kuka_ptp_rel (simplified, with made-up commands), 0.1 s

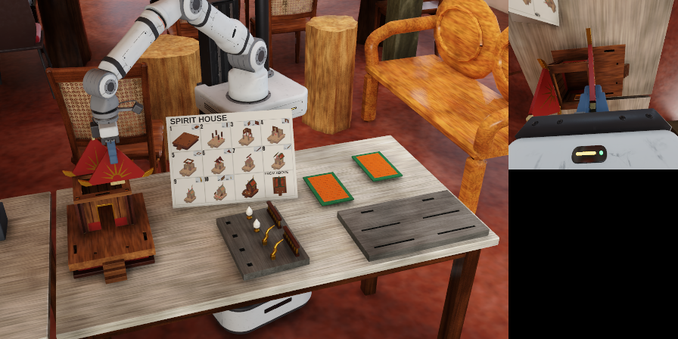R joints 66 46 71 0 64 -141, 326 -605 297, 0 0 -100, 96 -26 0, 8. Torso joints 608. Base. Camera 1730 -994 1105, -73 44 -52, 53 85 -2

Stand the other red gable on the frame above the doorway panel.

PTP_REL {A1 0.56, A2 1.57, A3 -2.10, A4 -0.01, A5 0.52, A6 -0.56}
GRIP(0.0)
